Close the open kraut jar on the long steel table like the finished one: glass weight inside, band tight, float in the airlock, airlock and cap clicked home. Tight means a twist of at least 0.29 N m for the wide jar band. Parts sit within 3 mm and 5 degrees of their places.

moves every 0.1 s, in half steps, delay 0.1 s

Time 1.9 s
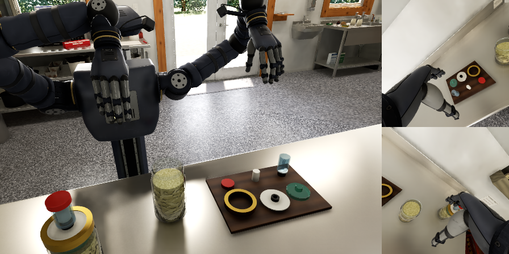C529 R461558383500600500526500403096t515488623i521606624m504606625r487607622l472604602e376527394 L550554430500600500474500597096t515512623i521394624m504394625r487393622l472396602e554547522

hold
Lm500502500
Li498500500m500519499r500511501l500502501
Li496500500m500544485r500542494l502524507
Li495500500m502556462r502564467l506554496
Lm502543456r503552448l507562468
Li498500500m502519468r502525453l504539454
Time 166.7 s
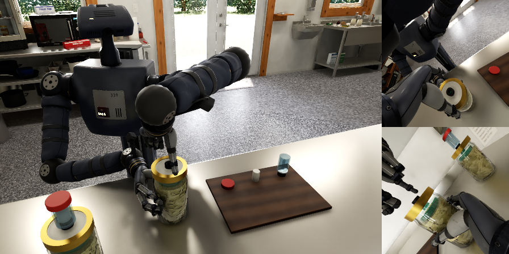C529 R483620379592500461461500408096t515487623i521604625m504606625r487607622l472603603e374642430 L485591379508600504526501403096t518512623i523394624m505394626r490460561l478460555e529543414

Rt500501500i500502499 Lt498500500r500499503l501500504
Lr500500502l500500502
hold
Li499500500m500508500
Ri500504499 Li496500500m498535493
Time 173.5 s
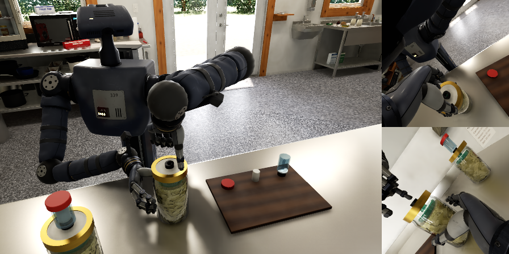C529 R477620382592500461461501408096t515488623i521606624m504606625r487607622l472603603e368644434 L492590381508600504531501405056t515502625i515405626m506456574r490459566l478461559e534544419

R441498525e443508521 L595506539497472501500t500490500i500511500e566524576
R459500516e458504514 L599514539497470501500t500499500i500501500e559520582
R474500510 L596518540497468501500t500491500i500509500m500500499r500500499e553526582
R487500506 L595522539497466501500t500498500i500503500m501500500r500501500e548536579
L593524539497464501500t500497500e539534574
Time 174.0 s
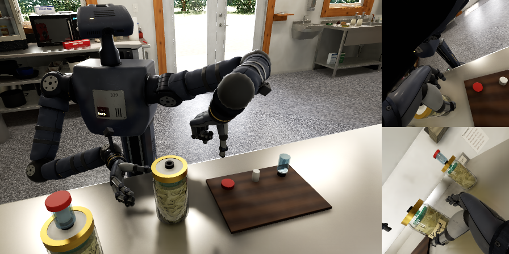C529 R463620388592500461461500408096t515488623i521606624m504606625r487607622l472603603e355647439 L517592391505600502555499416040t515492625i515416626m506456574r490459566l478461559e552551439

L586524534498466499500t500498500i500504500e529528566
L576524531498470499500t500487498i501514498m500500498r500499498l501500499e521524557
L572524530498472499500t500498500i500502500m499500500r500499500l501500500e514514553
L576524531500472500500i500495500e506494552
R500500500 L580524532500470500500r500500501e500482551
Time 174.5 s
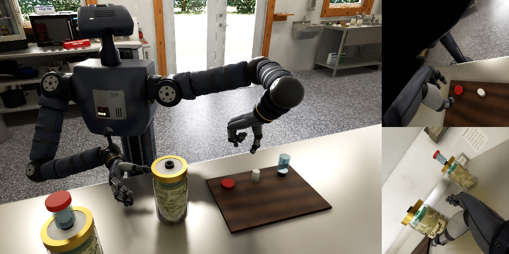C529 R463620388592500461461500408096t515488623i521606624m504606625r487607622l472603603e355647439 L540599400503600501578499437023t515481624i516429624m507456573r490460565l479461559e560559458

L585526536498468499500m500500501e498480550
L590532540498468499500e497480541
L592534540500472500500e496486530
L584534538499474502500e498496518
L570530531500480500500e501502511
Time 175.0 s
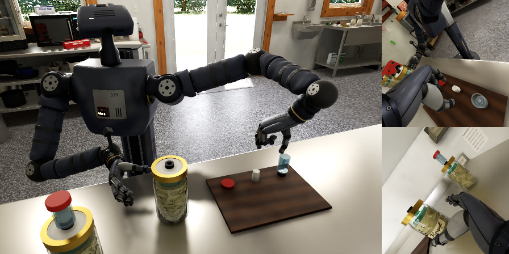C529 R463620388592500461461500408096t515488623i521606624m504606625r487607622l472603603e355647439 L564608410501600500592499462033t515486625i515420625m506456574r490460566l479461559e560555469

L555524524500486500500e501504503
L537516516500492500500
L520510509501496498500
L508504502501498498500
hold
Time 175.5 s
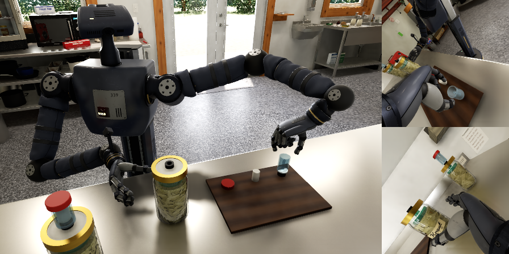C529 R463620388592500461461500408096t515488623i521606624m504606625r487607622l472603603e355647439 L577613416500600500596500474033t515486625i515420625m506456574r490460566l479461559e560556471

L499500502
hold
hold
hold
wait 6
L500510500
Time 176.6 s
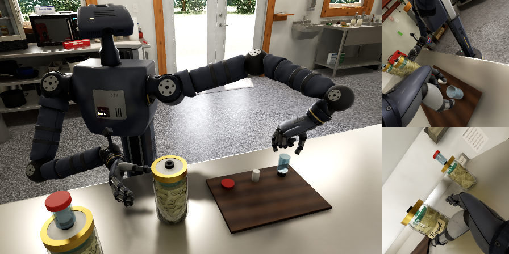C529 R463620388592500461461500408096t515488623i521606624m504606625r487607622l472603603e355647439 L578614416500600500597500474033t515486625i515420625m506456574r490460566l479461559e560556471

L500522500
L498532499
L501534498t500495500i500504500
L500528500t500494500i500505500
L500516500
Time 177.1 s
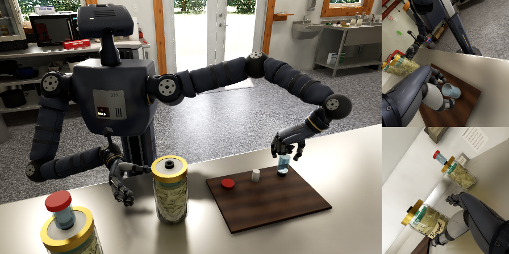C529 R463620388592500461461500408096t515488623i521606624m504606625r487607622l472603603e355647439 L578621416500600500597500474030t515484625i515422625m506456574r490460566l479461559e561558470

Lt500495500i500504500
L500502500t500496500i500504500
Lt500496500i500504500
Lt500495500i500504500
Lt500495500i500504500
Lt500499500i499500500
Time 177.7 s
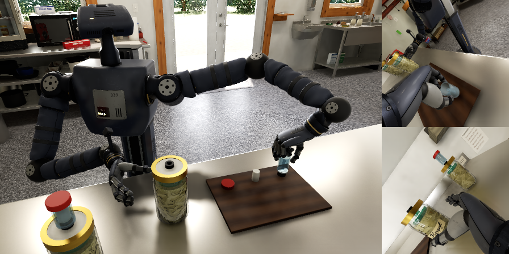C529 R463620388592500461461500408096t515488623i521606624m504606625r487607622l472603603e355647439 L578622416500600500597500474020t515477625i516428625m506456574r490460566l479461559e561559470

Lt500494498i500506499m500500499r500500499
Lt500488496i501513497m500500497r500500497l500500498
Lt501483495i502517495
Li502517496m500500497r500500497l500500497
Lt501484496m500500497r500500497
